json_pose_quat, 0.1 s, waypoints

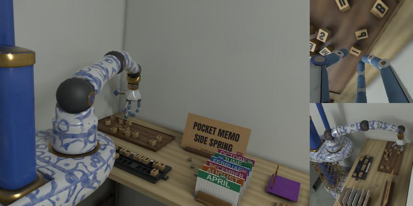R 685 207 70, 4 1 -100, 100 -4 4, 26, tips 0 -43 147, 8 5 147, -9 4 147. Base. Camera -536 -602 611, 84 46 -30, 51 -86 10
{"arm": {"position": [0.685, 0.207, 0.070], "rotation": [0.011, 0.722, 0.691, 0.017], "gripper": 0.026, "thumb": [0.000, -0.043, 0.147], "index": [0.008, 0.005, 0.147], "middle": [-0.009, 0.004, 0.147]}, "base": [0.000, 0.000, 0.000]}

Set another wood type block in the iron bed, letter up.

{"arm": {"position": [0.685, 0.207, 0.044], "rotation": [0.011, 0.723, 0.691, 0.016], "thumb": [0.000, -0.044, 0.147], "index": [0.009, 0.004, 0.147]}}
